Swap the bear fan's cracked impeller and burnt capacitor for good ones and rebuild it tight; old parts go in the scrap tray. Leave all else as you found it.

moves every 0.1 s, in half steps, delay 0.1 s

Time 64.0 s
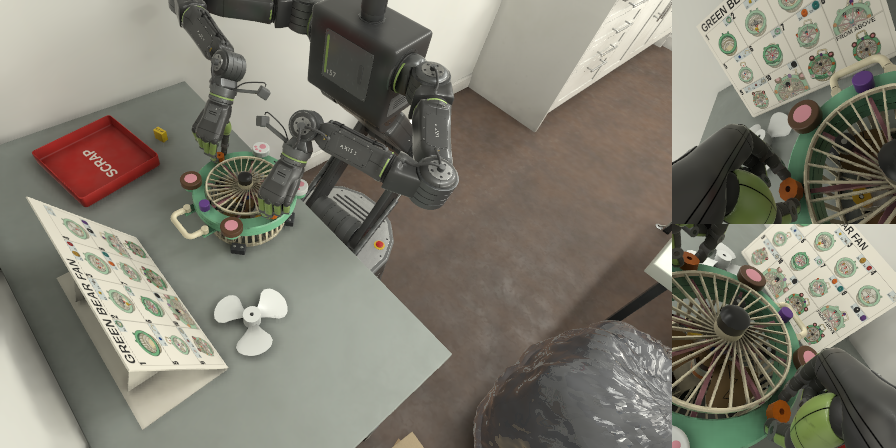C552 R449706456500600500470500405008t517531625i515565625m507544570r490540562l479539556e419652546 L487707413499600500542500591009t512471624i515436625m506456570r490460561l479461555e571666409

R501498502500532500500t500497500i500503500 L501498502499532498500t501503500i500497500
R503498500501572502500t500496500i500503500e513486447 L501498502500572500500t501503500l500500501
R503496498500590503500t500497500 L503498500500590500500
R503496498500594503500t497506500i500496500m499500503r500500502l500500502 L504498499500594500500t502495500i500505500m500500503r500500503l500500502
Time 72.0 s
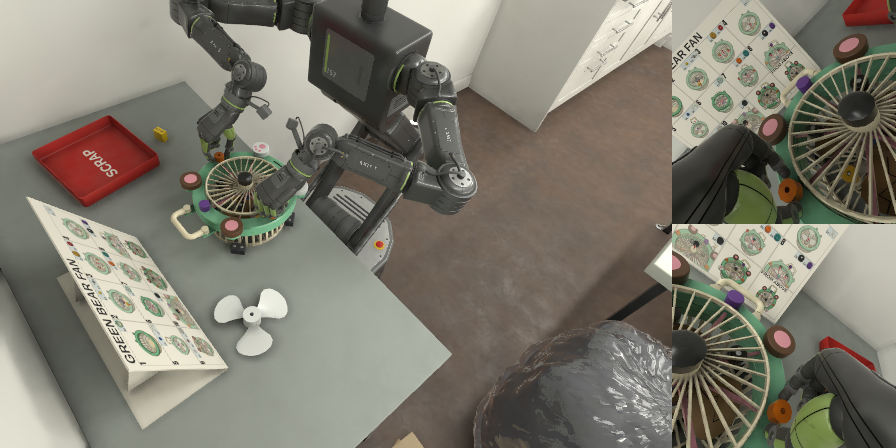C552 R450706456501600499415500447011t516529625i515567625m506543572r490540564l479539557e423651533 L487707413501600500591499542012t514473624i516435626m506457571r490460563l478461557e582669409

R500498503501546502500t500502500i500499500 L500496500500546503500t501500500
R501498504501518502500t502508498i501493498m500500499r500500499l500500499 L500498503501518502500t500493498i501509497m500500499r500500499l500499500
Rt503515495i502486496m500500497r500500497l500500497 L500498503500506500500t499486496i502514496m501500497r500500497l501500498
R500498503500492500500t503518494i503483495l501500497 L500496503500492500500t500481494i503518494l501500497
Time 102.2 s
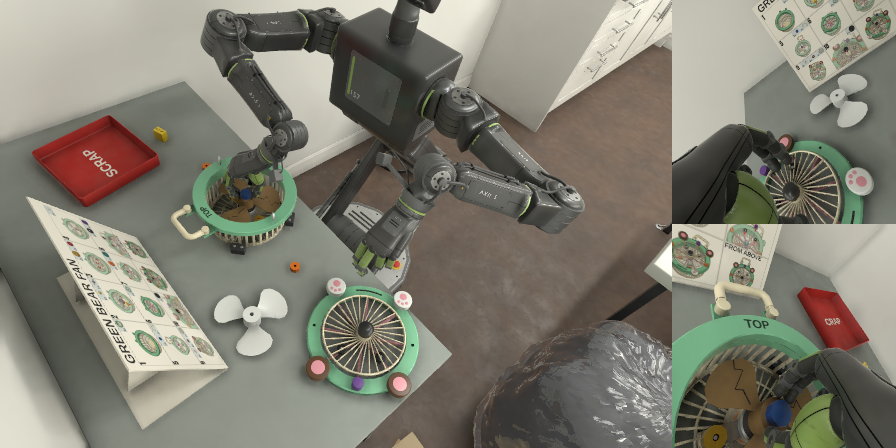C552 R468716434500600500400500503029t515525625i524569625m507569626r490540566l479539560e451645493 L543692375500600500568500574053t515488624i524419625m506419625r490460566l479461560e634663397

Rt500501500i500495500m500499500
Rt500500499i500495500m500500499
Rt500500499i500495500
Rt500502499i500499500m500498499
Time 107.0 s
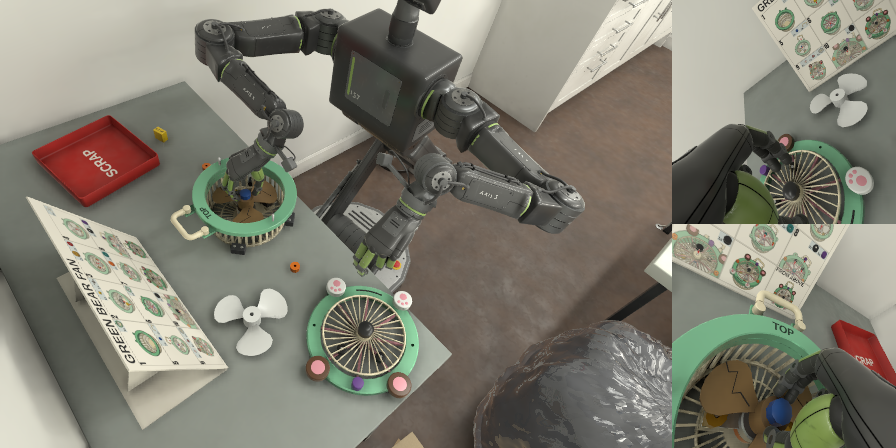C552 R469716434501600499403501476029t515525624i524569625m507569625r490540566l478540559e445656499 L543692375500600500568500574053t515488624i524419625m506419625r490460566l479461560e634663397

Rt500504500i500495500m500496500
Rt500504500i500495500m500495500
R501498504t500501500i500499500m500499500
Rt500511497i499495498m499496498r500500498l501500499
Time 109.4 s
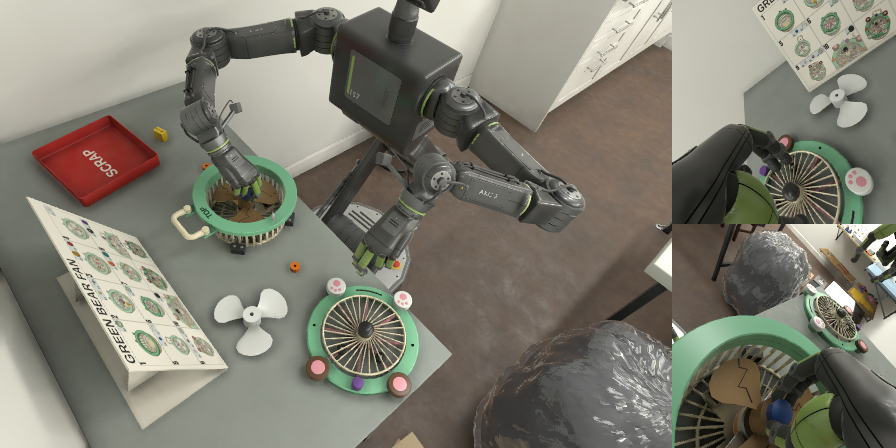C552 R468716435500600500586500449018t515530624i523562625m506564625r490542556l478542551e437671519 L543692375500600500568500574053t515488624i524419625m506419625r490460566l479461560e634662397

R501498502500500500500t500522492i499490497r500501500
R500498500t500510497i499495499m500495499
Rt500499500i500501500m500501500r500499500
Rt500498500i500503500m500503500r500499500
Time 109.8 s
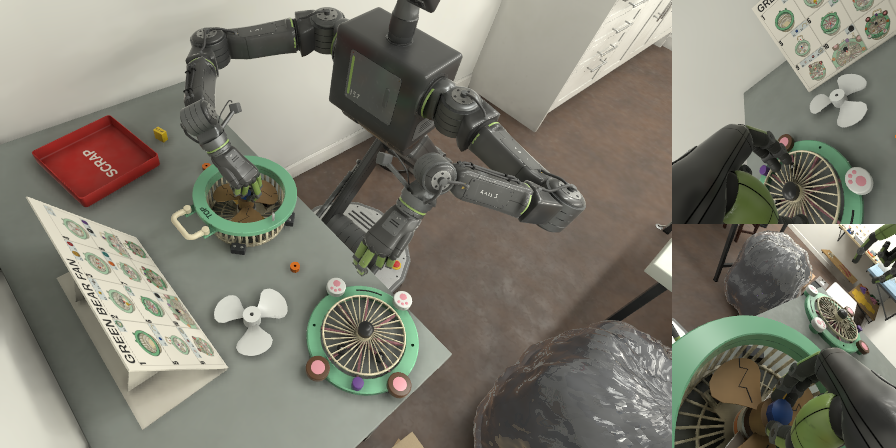C552 R468716434500600500586500449019t515529624i524562625m506564625r490543556l478542551e437671518 L543692375500600500568500574053t515488624i524419625m506419625r490460566l479461560e634662397

Rt500496500i500505500m500505500
Rt500493500i500508500m500508500r500499502l500499501
Rt500493500m500505500r500499506l501498505
Rt500497500l500499504
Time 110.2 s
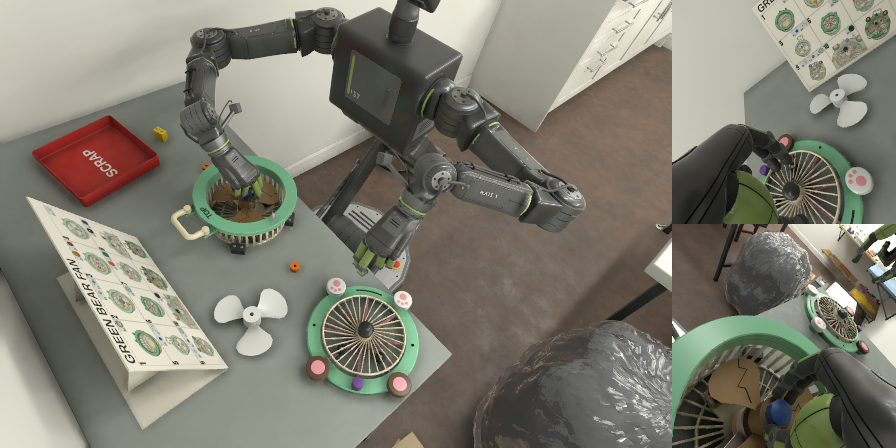C552 R468716434500600500586500449029t515524624i524568625m506570625r490541557l478541551e437671518 L543692375500600500568500574053t515488624i524419625m506419625r490460566l479461560e634662397

Rl501498504
Rr500500502l501499504
Rr500500502l501500504
R500498503501528502500r500500502
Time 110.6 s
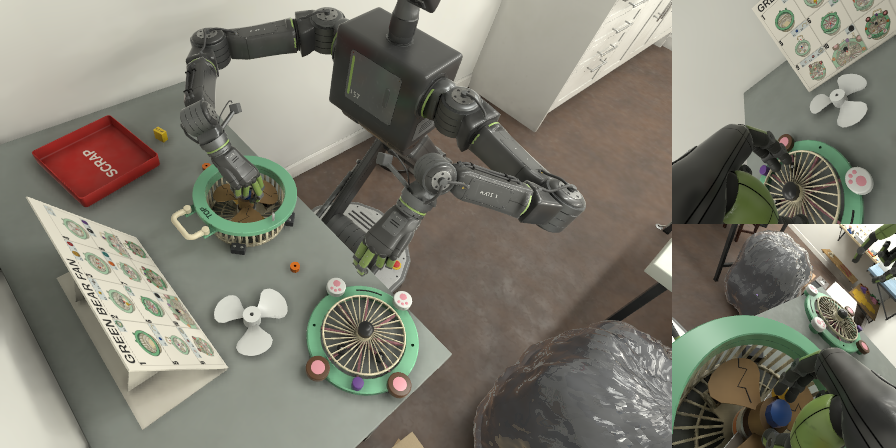C552 R468716434500600500586500449036t515521624i524572625m506572625r490541562l479539557e437671518 L543692375500600500568500574053t515488624i524419625m506419625r490460566l479461560e634662397

R500498503501564502500r500500502e487480544
R499498506498582501500r500500502l500500501
R501498504498584501500
R501496502498578501500
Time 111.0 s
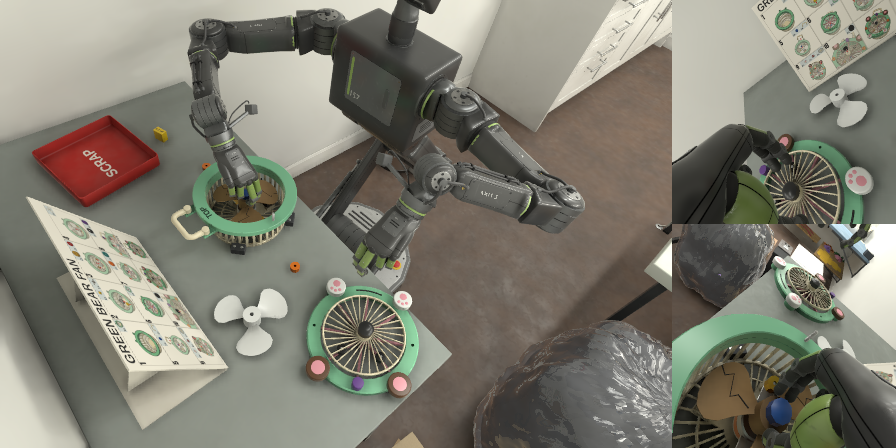C552 R468716434499600501560501420035t515521624i524572625m506572625r490541565l479539559e435668525 L543692375500600500568500574053t515488624i524419625m506419625r490460566l479461560e634663397

R503498500500576500500e497468510
R501498502500578500500
R501498502500580503500
R501500502500584503500
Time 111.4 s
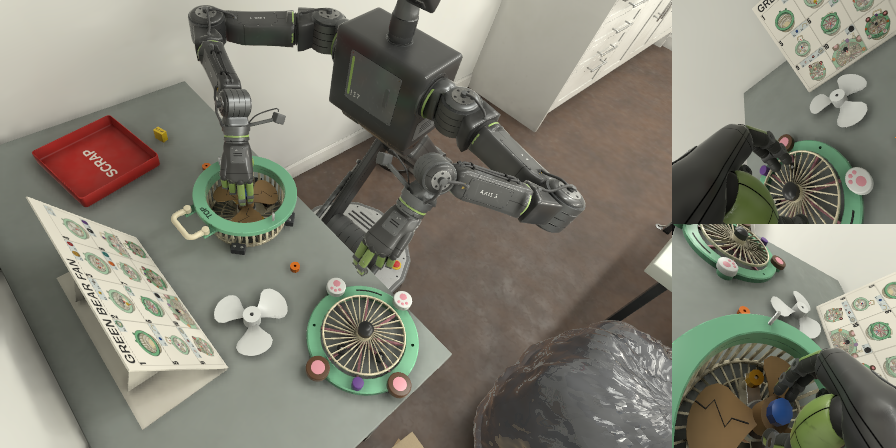C552 R468716434500600500507500400035t515521624i524572625m506572625r490541566l479539560e434662528 L543691375500600500568500574053t515488624i524419625m506419625r490460566l479461560e634662397

R502498499500596503500
R499496498500606503500e520502420
R500496500500614503500
R500496500500618503500t500505500i500496500m500496500e543504394
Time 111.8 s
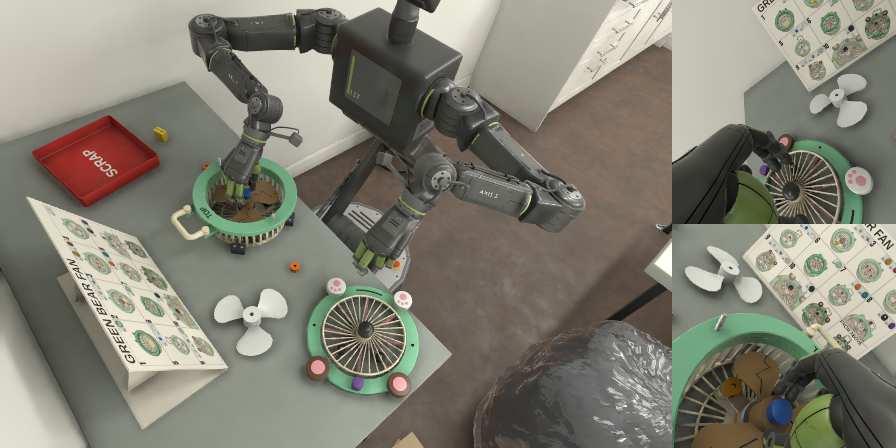C552 R469716434500600500441500419035t515521624i524572625m506572625r490541566l479539560e437663516 L543692375500600500568500574053t515488624i524419625m506419625r490460566l479461560e634662397

R502498499501618502500e552478395 Le497504500
R501498502502610503500t500505500i500496500m500496500e553456409
R500494503502568503500t500504500i500496500m500501500
R501496504501526502500t499504500i500496500
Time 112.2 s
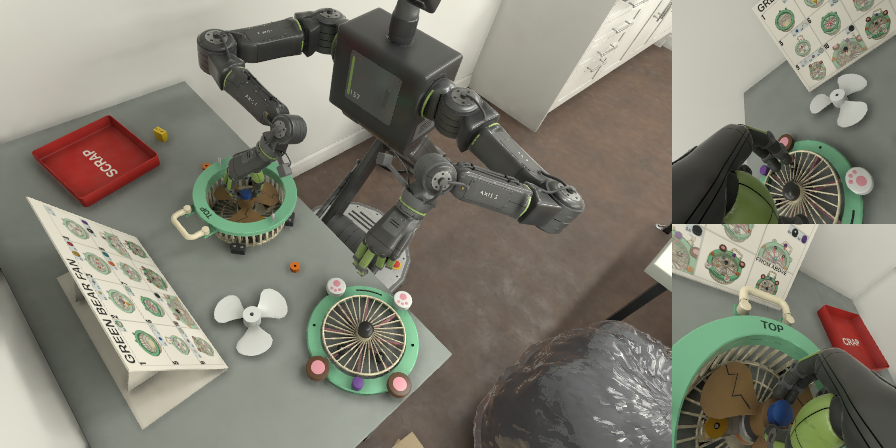C552 R469716433500600499400500491027t516526624i524568625m506569625r490541566l479539560e447659496 L543692375500600500568500574053t515488624i524419625m506419625r490460566l479461560e634663397

Rt499504500i500496500e505496493
Rt500504500i500496500
Rt500504499i499498500m500498500
R500498503502492499500t501512496i499496498m500494498r500500498l500500497
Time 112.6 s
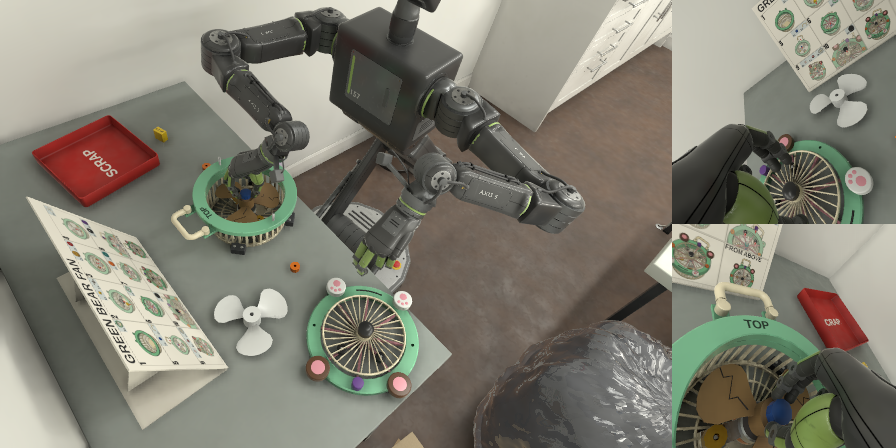C552 R469716434499600500400499503023t515529625i524564626m506570625r490541566l479539560e448658493 L543692375500600500568500574053t515488624i524419625m506419625r490460566l479461560e634662397

R498498504500452497500t501518494i498492497m500491497r500500497l501500497
R498498504499408498500t501519494i499491497e458480569
R498498507499386498500t501520493i499490497m500492498r500500497l501501497
R498498507500382497500t501522492i499490497r500500497
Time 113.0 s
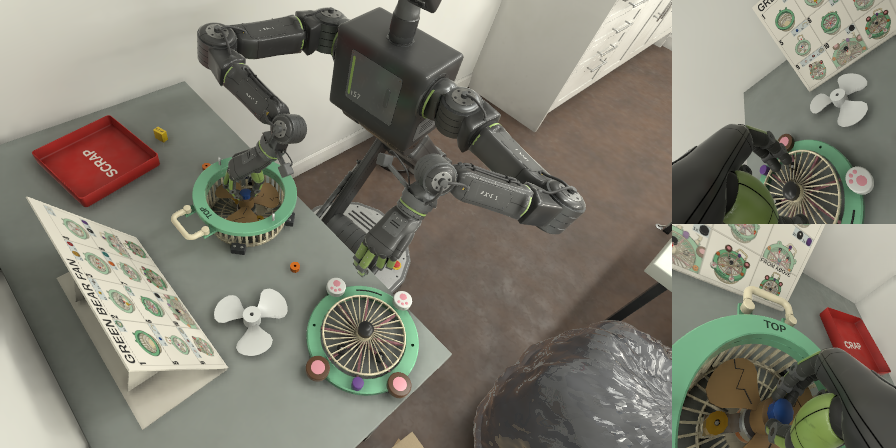C552 R469716433500600500405500469019t516531624i523563625m506567624r490541563l479539557e444656500 L543692375500600500568500574053t515488624i524419625m506419625r490460566l479461560e634663397

R497498505500386497500t500523491m499492497l500500498e463496598
R498498504499392498500r500500497l500500498
R498498504499402498500l500500498
R497498502498414497500e490496549
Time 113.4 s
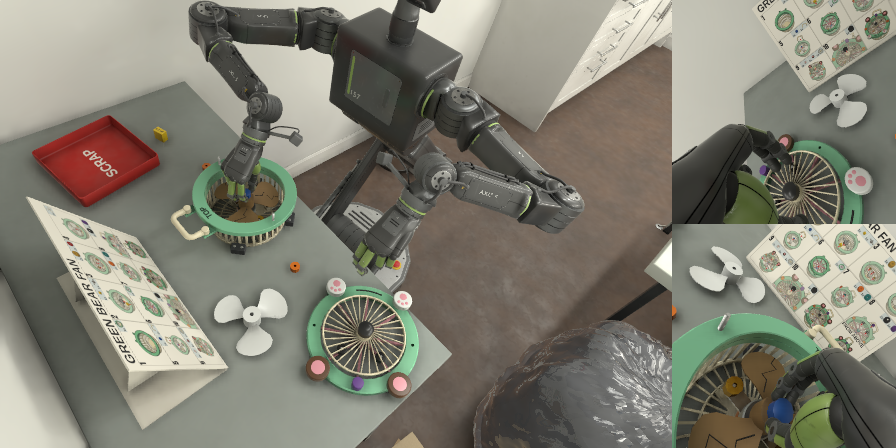C552 R469716434499600501460501408018t517532624i524563625m506566624r490540560l479540554e436655520 L543692375500600500568500574053t515488624i524419625m506419625r490460566l479461560e634663397

R497498502498422497500t499521492r500501498l500501498
R497498502498426497500
R497498500500428497500
R497498500499430498500t498521492r500501499l500501499
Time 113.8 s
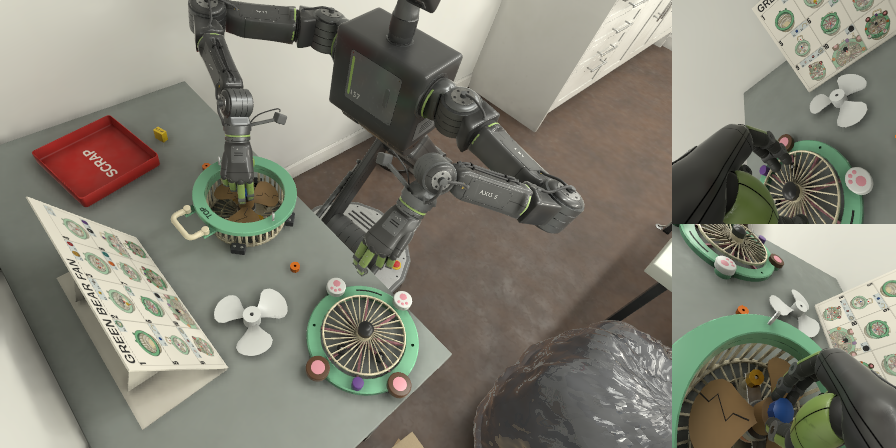C552 R469716435499600500519500402017t517532624i524563625m505566624r490541557l478541552e435655528 L543692375500600500568500574053t515488624i524419625m506419625r490460566l479461560e634663397

R499498498499426498500e501562482 Le498500501
R499496498499416498500e508592463
R499496498500410497500t498519493i498491497m500493498r500501499e516576446
R500496500499438496500t499508498i499496499m500497499
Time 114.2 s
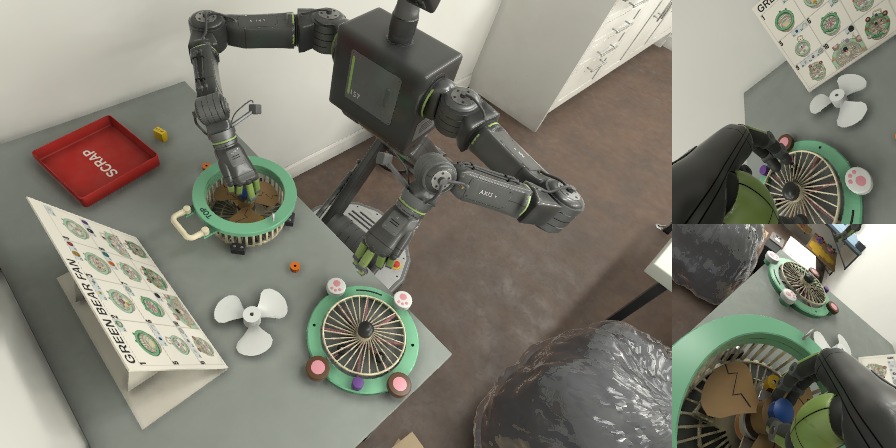C552 R468716435499600500568501427017t517532624i524563625m505566624r490542556l478542551e435667524 L543691375500600500568500574053t515488624i524419625m506419625r490460566l479461560e634663397

R503496500499474498500t500499500i500501500m500501500r500499500
Rt500497500i500503500m500503500r500499501
R501498502500500500500t500496500i500505500m500505500
R501498502500530500500t499493500i500507500m500506501r500499502l500500502
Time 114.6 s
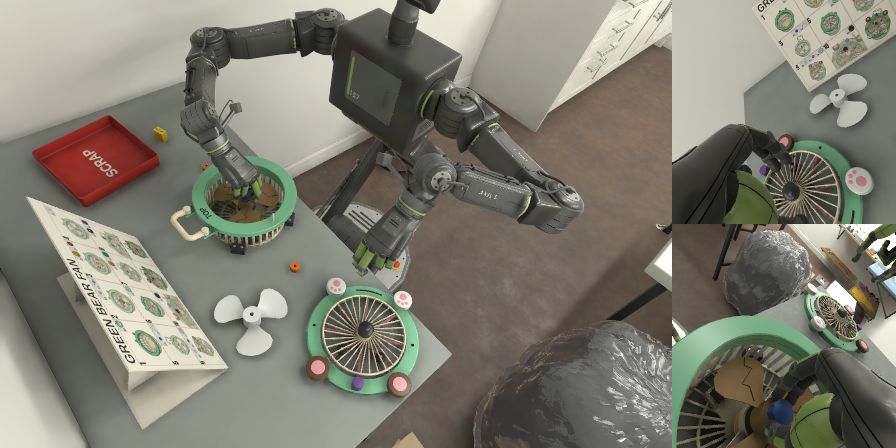C552 R468716434500600500586500448022t517529624i524564625m505568624r490542556l478542551e437671518 L543692375500600500568500574053t515488624i524419625m506419625r490460566l479461560e634663397

R500500503501570502500t499492500m501502501r500499506l500499503e488482546
R500498503500586503500t499495500r500499504l501498506
R501498504498584501500r500500503l500499503
R502500503500578500500t499500500i500501500r500500502e493466523
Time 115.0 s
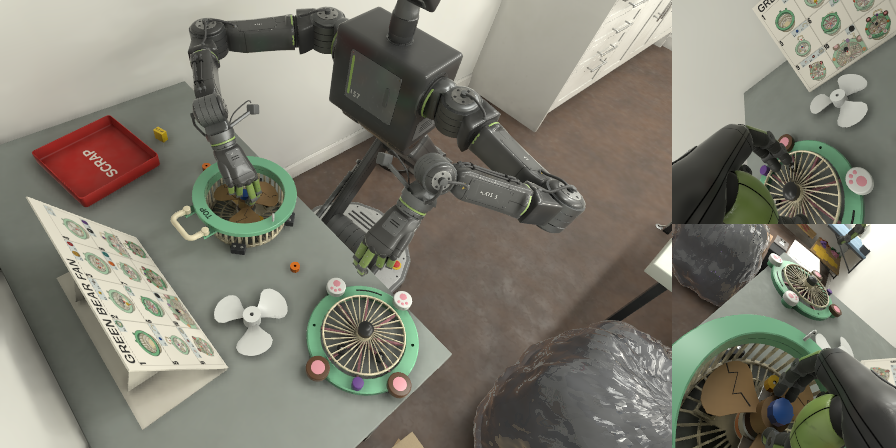C552 R468716434499600501558501418035t516521624i524571625m506572625r491540561l478541554e435668526 L543691375500600500568500574053t515488624i524419625m506419625r490460566l479461560e634662397

R501498502500576500500l500500502 Le502502499
R501496502498578501500r500500502
R501496502498580501500r500500502
R501500502501586502500l500500501
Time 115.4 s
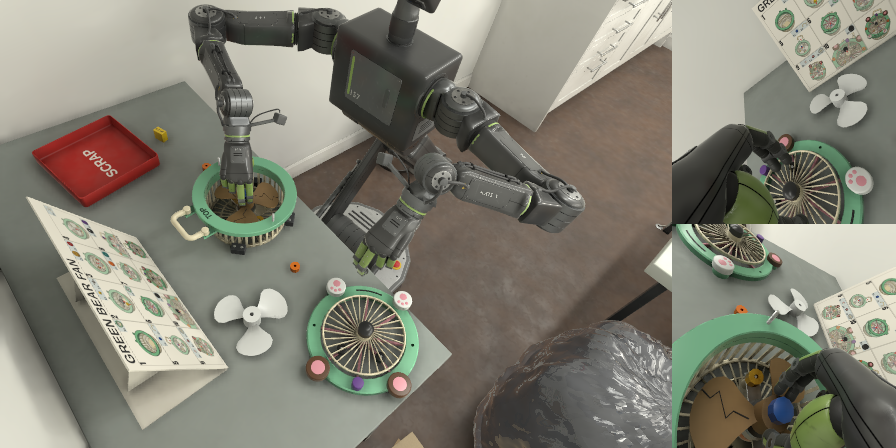C552 R468715434500600500504500400036t515521624i524572625m507572625r491540563l478540557e434662528 L543691375500600500568500574053t515488624i524419625m506419625r490460566l479461560e634662397

R500498500501598502500r500500502
R500498497500608503500l501499502
R502496499500616503500e534500398
R502496499500618503500t500505500i500497500m500496500
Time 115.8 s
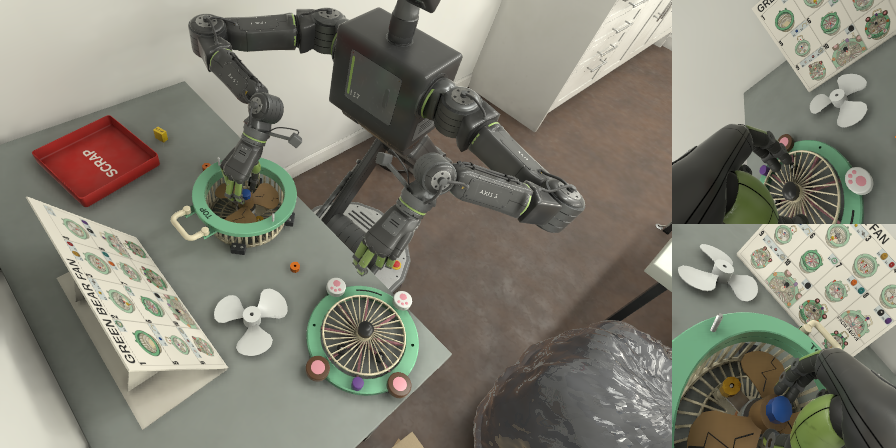C552 R468716434500600500438500422035t515521624i524572625m506572625r491540566l478540559e437663516 L543692375500600500568500574053t515488624i524419625m506419625r490460566l479461560e634662397

R500496500502618503500e553470396 Le499500498
R500498503502604503500i500497500m500496500e554454411
R500496503502560503500t500504500i500497500m500496500
R501498504i500497500m500496500
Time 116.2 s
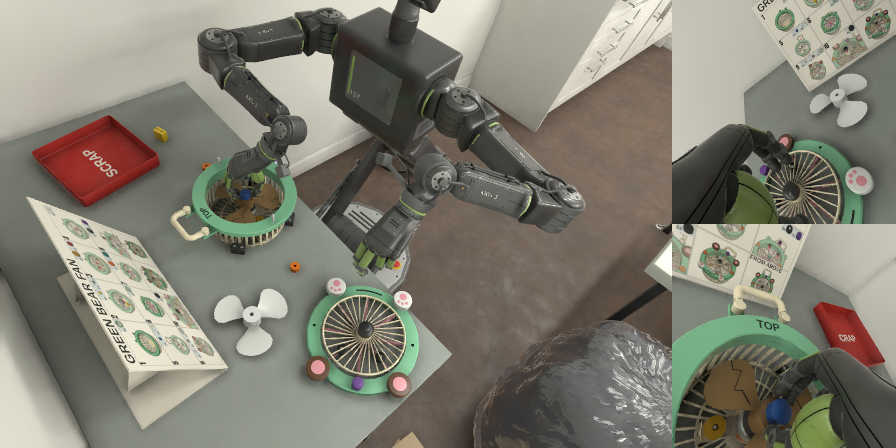C552 R468715433500600499400500494028t515526624i524569625m506568625r491540566l479539560e447658495 L543692375500600500568500574053t515488624i524419625m506419625r490460566l479461560e634662397

Rt500504500i500497500m500501500
R501498504500500500500t500504500i500497500m500501500
Rt500501499i500501500m500498499
R500498503500486500500t500510497i499496499m499493498r499500498l500500498
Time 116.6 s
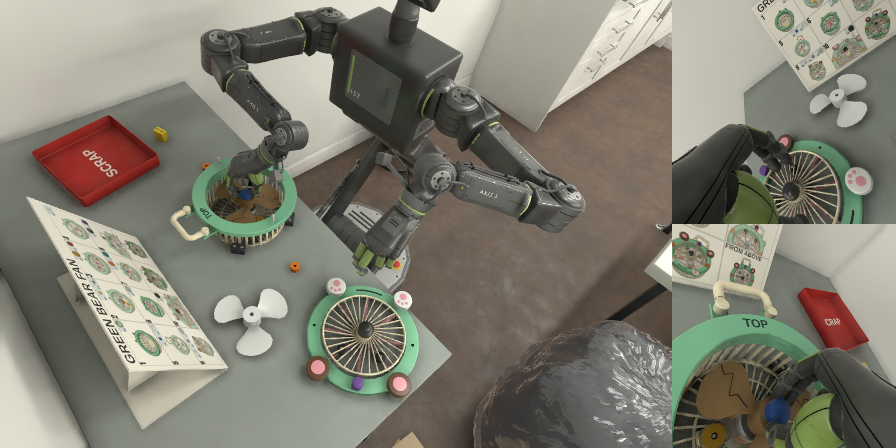C552 R469716434500600500400500503023t515528624i524566625m507567625r491540566l479539560e448658493 L543692375500600500568500574053t515488624i524419625m506419625r490460566l479461560e634662397

R500498503500442500500t501519493i498490497m499489496r500500497e477482536
R500498503500402497500r500500497l501500497
R499498506500386497500t501515496i499492498m500493498r500500497e454482590
R499498506499384496500t501515496m500493498r500500497l501500497
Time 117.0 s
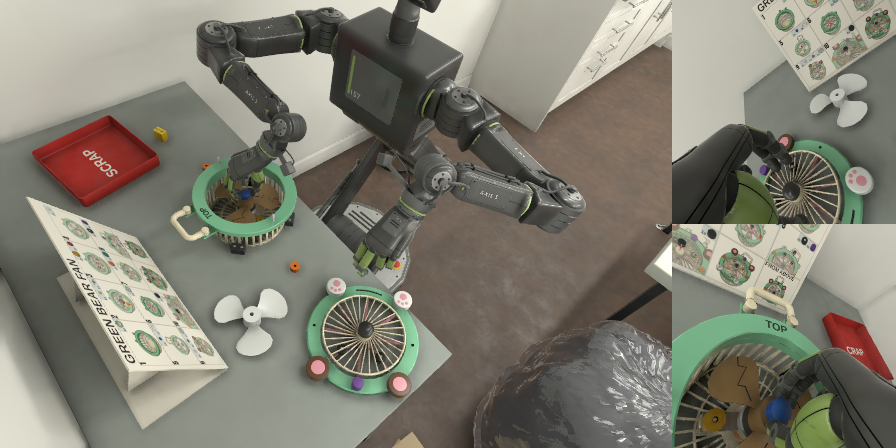C552 R469716434500600501407500464019t516531623i523566625m505565624r490540563l479539558e444655501 L543692375500600500568500574053t515488624i524419625m506419625r490460566l479461560e634662397

R501498504500388497500t501518494i499491497m500492497r500500497
R501498504500394497500t501521493i498489497m500490497r500500497l500500498e475498584
R501498504499406496500t500522492i498488497m500489496r500500497l500500498
R501500504499418496500l500500498
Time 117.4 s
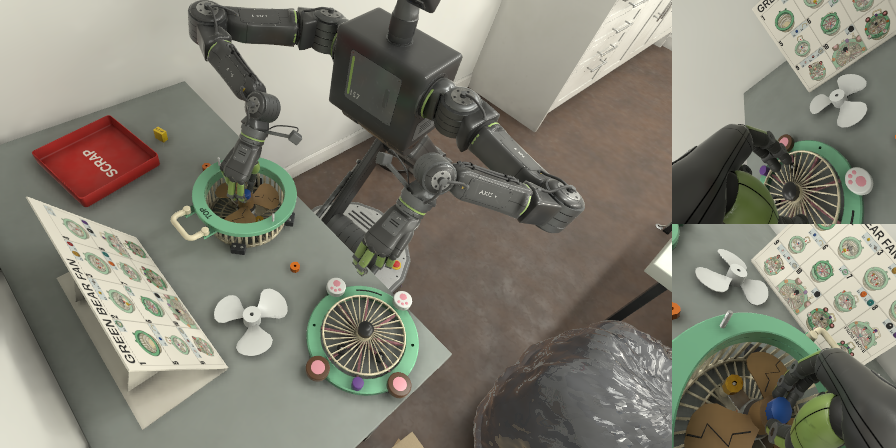C552 R468715434499600501464501407019t516531624i524566625m505565625r491540560l479539555e436654521 L543692375500600500568500574053t515488624i524419625m506419625r490460566l479461560e634663397

R501500504499424496500r499501498l500501498
R501498504500426497500
R501498504500430497500
R502498503500432497500r500501499l500501499
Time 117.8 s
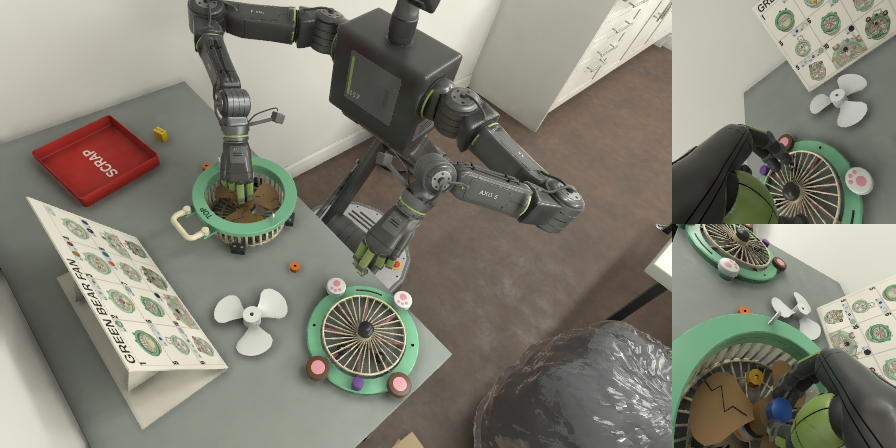C552 R468715434499600500522500403019t515531624i524565625m505565625r490540557l479540552e435655528 L543692375500600500568500574053t515488624i524419625m506419625r490460566l479461560e634663397

R501498502500426497500e503564478 Le500500500
R501498502500414500500t501518494i499491497m501491497r500501499l500501499e510592458
R500498503499412498500t501521492i499490496m501491496r500502499
R502498503500444497500t501522492m501490496
